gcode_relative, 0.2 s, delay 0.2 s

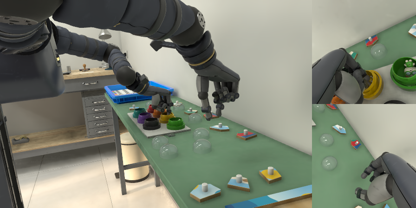R 471 -310 137, 0 0 -100, 91 42 0, 12, tips 15 28 124, 15 66 125, 7 44 74, -10 41 66, -21 39 60. L 492 87 37, 23 -9 -97, -95 -21 -21, 0, tips 21 -44 80, 17 -48 125, 6 -43 74, -10 -40 66, -22 -39 60. Base. Camera 179 -829 301, 27 94 -22, 95 -30 -8

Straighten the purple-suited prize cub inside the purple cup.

T1 G91 G1 X0.0 Y0.0 Z0.0 A0.0 B0.0 C0.0 S12.7
T2 G91 G1 X0.3 Y-1.0 Z8.0
